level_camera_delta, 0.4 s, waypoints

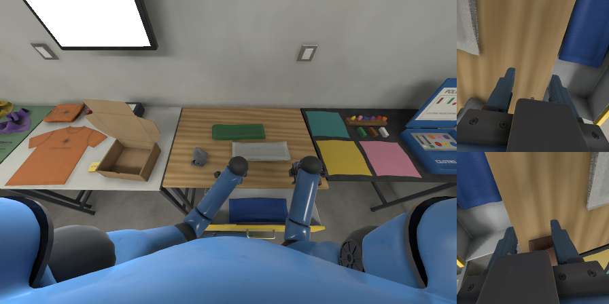R 343 728 336, 12 97 23, 0 -23 97, 54. L 38 727 334, 0 97 24, -1 24 -97, 54. Base. Head 0 56. Camera 1601, 0 83 56, 100 0 0

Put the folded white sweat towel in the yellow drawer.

R512514638486498511500 L509512638485500500500 B500500500
